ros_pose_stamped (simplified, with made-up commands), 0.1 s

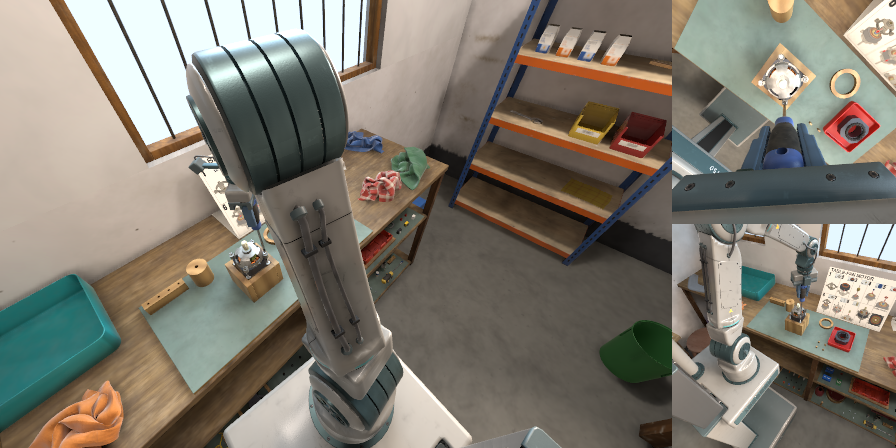R 482 -44 302, 0 1 -100, 80 -60 -1, 31. Base. Camera -15 99 781, 53 -43 -73, -63 -77 0
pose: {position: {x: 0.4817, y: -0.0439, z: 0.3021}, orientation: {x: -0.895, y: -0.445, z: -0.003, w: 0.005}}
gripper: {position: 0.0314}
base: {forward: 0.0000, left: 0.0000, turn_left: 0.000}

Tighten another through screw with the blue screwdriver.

pose: {position: {x: 0.4804, y: -0.0439, z: 0.3021}, orientation: {x: -0.772, y: -0.635, z: -0.002, w: 0.005}}
gripper: {position: 0.0214}
base: {forward: 0.0001, left: 0.0000, turn_left: 0.000}
